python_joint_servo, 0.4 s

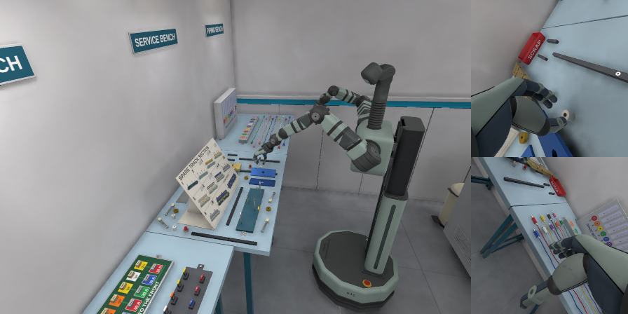R joints 156 82 50 110 74 -14 -83, 437 -375 149, -1 -1 -100, 90 43 -1, 81, tips 13 -10 103, 18 89 104, 3 90 105, -11 90 102. L joints 131 -13 6 84 5 -9 13, 635 95 48, 0 0 -100, -100 -1 0, 26, tips 13 -20 105, 20 -58 105, 5 -58 105, -9 -34 56. Torso joints 670. Base. Camera 148 1378 842, 40 -78 -48, -90 -43 -6
right.servo_j([2.727, 1.423, 0.872, 1.927, 1.290, -0.251, -1.445])
right.gripper.move(0.081)
right.move_thumb(0.013, -0.010, 0.103)
right.move_index(0.018, 0.089, 0.104)
right.move_middle(0.003, 0.090, 0.105)
right.move_ring(-0.011, 0.090, 0.102)
left.servo_j([2.285, -0.228, 0.100, 1.467, 0.091, -0.164, 0.225])
left.gripper.move(0.026)
left.move_thumb(0.013, -0.020, 0.105)
left.move_index(0.020, -0.058, 0.105)
left.move_middle(0.005, -0.058, 0.105)
left.move_ring(-0.009, -0.034, 0.056)
torso.move(0.670)
base.move(0.000, 0.000, 0.000)

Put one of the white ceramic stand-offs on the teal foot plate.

right.servo_j([2.727, 1.425, 0.871, 1.929, 1.290, -0.250, -1.446])
left.servo_j([2.211, -0.198, 0.150, 1.461, 0.153, -0.096, 0.180])
left.move_middle(0.005, -0.059, 0.105)
left.move_ring(-0.009, -0.034, 0.055)
